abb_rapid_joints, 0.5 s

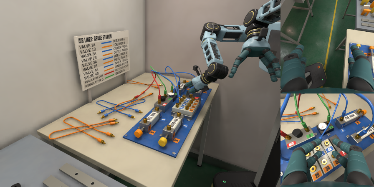R joints 96 8 -118 97 -110 104 59, 466 -122 119, 35 -64 -68, -86 -50 4, 26, tips 19 -22 131, 19 21 131, -19 21 131, -19 -22 131. L joints 143 30 -117 131 -70 102 64, 346 203 311, 22 60 -77, 94 -35 0, 112, tips 19 66 131, 19 -66 131, -19 -66 131, -19 66 131. Torso joints 767. Base. Camera 731 776 495, 1 -92 -40, -100 -1 -2
T_ROB_R: MoveAbsJ [96.1,7.9,-118.1,97.3,-110.0,103.6,59.0], vmax, fine, tool0;
T_ROB_R: g_MoveTo 26.0;
T_ROB_R: Set_thumb [18.6,-21.5,131.2];
T_ROB_R: Set_index [18.6,20.7,131.1];
T_ROB_R: Set_middle [-18.6,20.7,131.0];
T_ROB_R: Set_ring [-18.6,-21.7,130.9];
T_ROB_L: MoveAbsJ [142.6,29.6,-117.1,131.3,-69.9,102.2,63.9], vmax, fine, tool0;
T_ROB_L: g_MoveTo 111.7;
T_ROB_L: Set_thumb [18.6,66.1,131.1];
T_ROB_L: Set_index [18.6,-66.1,131.0];
T_ROB_L: Set_middle [-18.6,-66.1,131.0];
T_ROB_L: Set_ring [-18.6,66.1,131.0];
Set_torso [766.7];
Set_base [0.0,0.0,0.0];

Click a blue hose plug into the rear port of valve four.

T_ROB_R: MoveAbsJ [90.8,15.0,-102.2,66.4,-85.3,101.8,46.5], vmax, fine, tool0;
T_ROB_R: g_MoveTo 25.9;
T_ROB_R: Set_thumb [18.5,-22.3,131.4];
T_ROB_R: Set_index [18.6,20.8,131.5];
T_ROB_R: Set_middle [-18.6,21.2,131.0];
T_ROB_R: Set_ring [-18.6,-22.3,131.1];
T_ROB_L: MoveAbsJ [142.5,29.5,-117.2,131.4,-70.0,102.1,64.1], vmax, fine, tool0;
Set_torso [767.7];
